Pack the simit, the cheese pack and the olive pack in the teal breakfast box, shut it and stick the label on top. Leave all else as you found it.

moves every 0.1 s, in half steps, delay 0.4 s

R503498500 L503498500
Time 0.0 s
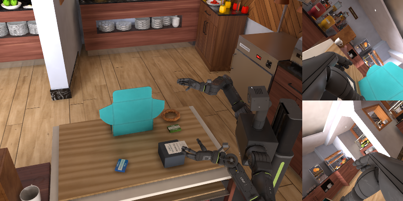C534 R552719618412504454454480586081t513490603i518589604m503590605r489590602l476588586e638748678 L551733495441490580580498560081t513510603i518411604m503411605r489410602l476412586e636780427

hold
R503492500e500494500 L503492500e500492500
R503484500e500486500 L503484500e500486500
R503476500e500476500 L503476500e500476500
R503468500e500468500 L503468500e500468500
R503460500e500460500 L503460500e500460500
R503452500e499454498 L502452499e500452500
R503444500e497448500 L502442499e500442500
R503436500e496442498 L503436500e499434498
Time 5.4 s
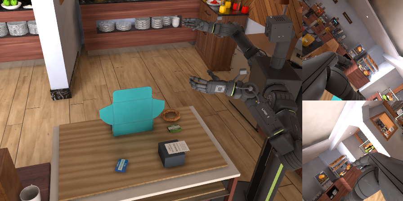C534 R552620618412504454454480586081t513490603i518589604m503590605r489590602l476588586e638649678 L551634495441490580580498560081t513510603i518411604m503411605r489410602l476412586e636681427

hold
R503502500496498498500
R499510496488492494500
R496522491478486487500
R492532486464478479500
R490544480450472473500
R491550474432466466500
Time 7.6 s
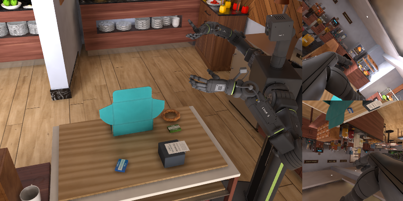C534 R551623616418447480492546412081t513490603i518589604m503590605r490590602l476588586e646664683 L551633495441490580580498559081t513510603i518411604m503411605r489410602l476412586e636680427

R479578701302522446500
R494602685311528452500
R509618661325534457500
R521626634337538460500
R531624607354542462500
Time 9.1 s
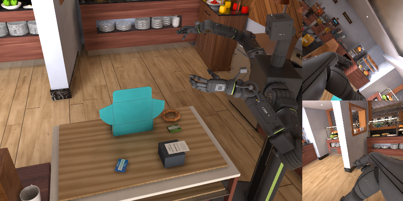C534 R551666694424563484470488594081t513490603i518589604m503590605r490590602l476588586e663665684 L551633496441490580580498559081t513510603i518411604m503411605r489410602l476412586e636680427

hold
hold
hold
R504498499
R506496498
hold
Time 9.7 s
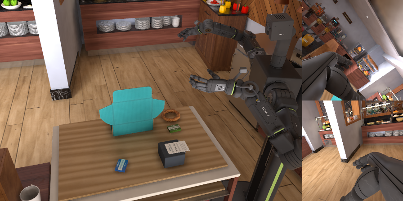C534 R553669694426565480474500597081t513490603i518589604m503590605r490590602l476588586e663665684 L551633496441490580580498560081t513510603i518411604m503411605r489410602l476412586e636680427

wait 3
B500499501
B499496504
B498493507
B497490511
B497487514
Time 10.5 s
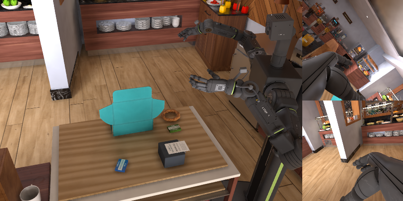C534 R553669694426565480474500597081t513490603i518589604m503590605r490590602l476588586e664665684 L551633496441490580580498560081t513510603i518411604m503411605r489410602l476412586e636680427

B496483518
B496480521
B495477524
B494474527
B493471531
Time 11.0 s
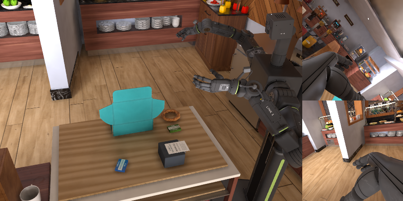C534 R549668694427565478471500596081t513490603i518589604m503590605r490590602l476588586e661665687 L555633496438489577578498563081t513510603i518411604m503411605r489410602l476412586e641680430

B493468534
B493465537
B492462540
B491459543
B491457545
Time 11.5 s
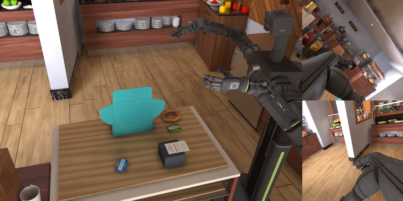C534 R539668695430565470461500592081t513490603i518589604m503590605r490590602l476588586e652665699 L566633498430490571571498570081t513510603i518411604m503411605r489410602l476412586e657680441

B491454548
B490452551
B489449554
R501500502 B489447556
B489445558
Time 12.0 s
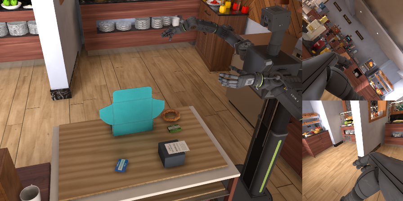C534 R524668694436565459446500584081t513490603i518589604m503590605r490590602l476588586e634665715 L582633504419490558559498581081t513510603i518411604m503411605r489410602l476412586e680680461

B489443560
B489441562
B489439564
B488437565
B487436567
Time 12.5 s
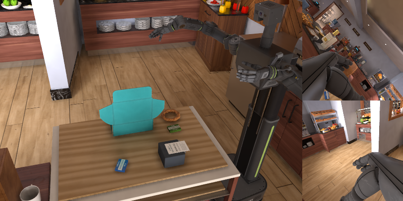C534 R504668688446565446430500571081t513490603i518589604m503590605r490590602l476588586e608665732 L601633515409490540540498592081t513510603i518411604m503411605r489410602l476412586e706680493

B488435569
B488433570
B487432571
B487432572
B488431572
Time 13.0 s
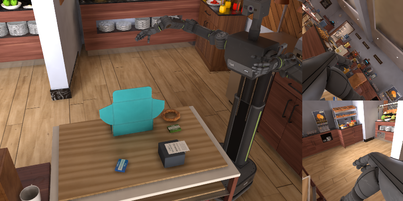C534 R483669676461565435414500551081t513490603i518589604m503590605r490590602l476588586e573665745 L620633533402490516516498599081t513510603i518411604m503411605r489410602l476412586e727680537

B488430573
B487429574
B487429574
B487429574
B487429574
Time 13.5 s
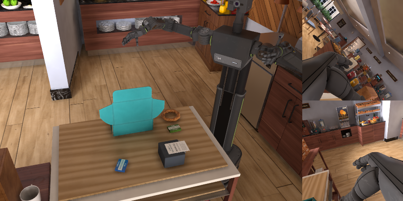C534 R464668658480565426403500526081t513490603i518589604m503590605r490590602l476588586e532665748 L635633557401489489489498599081t513510603i518411604m503411605r489410602l476412586e736680590

B487429574
B487430574
B487430574
B488431573
B488432572
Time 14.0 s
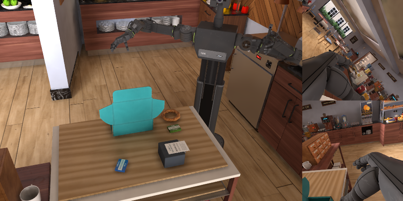C534 R450668634502565424400500498081t513490603i518589604m503590605r490590602l476588586e490665740 L643633586408490461461498592081t513510603i518411604m503411605r489410602l476412586e731680646

B487432571
B487433569
B488435568
B488436567
B488438566
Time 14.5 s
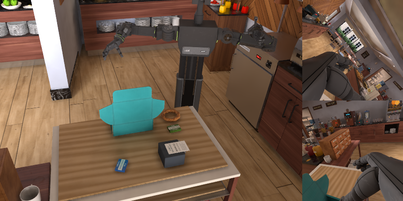C534 R444668608523565427405500470081t513490603i518589604m503590605r490590602l476588586e453665721 L643633615423490437437498578081t513510603i518411604m503411605r489410602l476412586e710680697

B489440564
B489441562
B489443560
B489445557
B489447555
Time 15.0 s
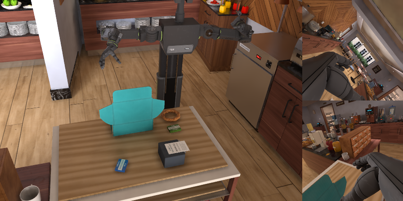C534 R445669583541565435415500447081t513490603i518589604m503590605r490590602l476588586e425665694 L635633641441490420419498559081t513510603i518411604m503411605r489410602l476412586e679680738

B490449553
B491452551
B491455548
B491457545
B491460542
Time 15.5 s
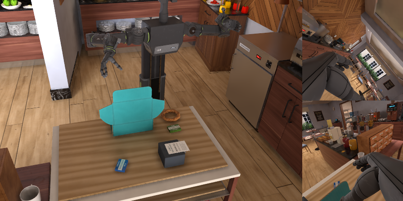C534 R450669562554565446429500429081t513490603i518589604m503590605r490590602l476588586e406665666 L623633660461490409408498540081t513510603i518411604m503411605r489410602l476412586e644680765

B492463540
B492465537
B493468533
B494471530
B494474527
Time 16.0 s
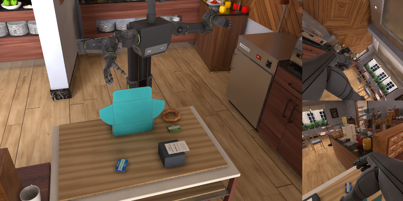C534 R458669547563565456443500418081t513490603i518589604m503590605r490590602l476588586e396665640 L611633674477490403403498523081t513510603i518411604m503411605r489410602l476412586e612680781

B494477524
B496481521
B497484517
B497487514
B497490511
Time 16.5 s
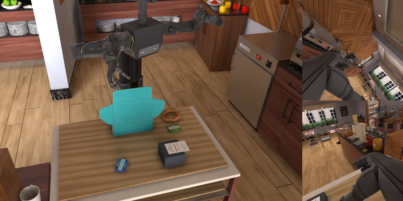C534 R465669537567565464453500412081t513490603i518589604m503590605r490590602l476588586e392665622 L602633681489490401401498511081t513510603i518411604m503411605r489410602l476412586e589680789

B498494507
B499497503
B499497502
B495493505
B490487511
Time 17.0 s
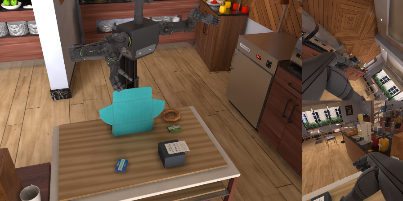C534 R469669533569565468458500409081t513490603i518589604m503590605r490590602l476588586e391665613 L597633685495490401400498506081t513510603i518411604m503411605r489410602l476412586e577680792

B485479516
B480472521
B475467526
B471461530
B469456534
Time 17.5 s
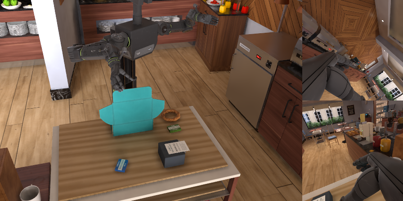C534 R470668533570565470460500408081t513490603i518589604m503590605r490590602l476588586e389665610 L594634688497489401400498503081t513510603i518411604m503411605r489410602l476412586e571680793

B466452537
B464449540
L494498499 B462446542
B461444543
B460443544
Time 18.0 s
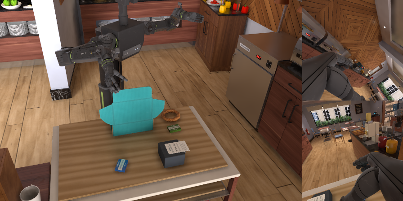C534 R464668529573565478471500404081t513490603i518589604m503590605r490590602l476588586e377665598 L570633697508489401400498492081t513510603i518411604m503411605r489410602l476412586e539680799

B460443544
B461444543
B462446541
B464449539
B466453536
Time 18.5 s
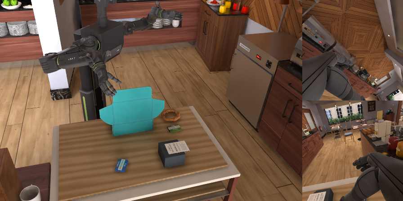C534 R458668523576565490487500401081t513490603i518589604m503590605r490590602l476588586e362665577 L536633706524489404403498476081t513510603i518411604m503411605r489410602l476412586e490680801

B469457533
B473462530
B477468525
B481474520
B486480515
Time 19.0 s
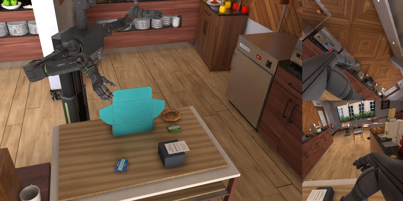C534 R454669515576565501502500400081t513490603i518589604m503590605r490590602l476588586e350665555 L503633708538490408408498462081t513510603i518411604m503411605r489410602l476412586e442680796

B491487510
B496495505
hold
hold
hold
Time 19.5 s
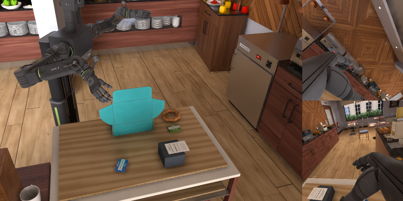C534 R452669511576564508510500400081t513490603i518589604m503590605r490590602l476588586e346665541 L485633707546490412411498454081t513510603i518411604m503411605r489410602l476412586e415680789

hold
hold
hold
Rr500496501
Ri501500500m501500500r500476499l501487505
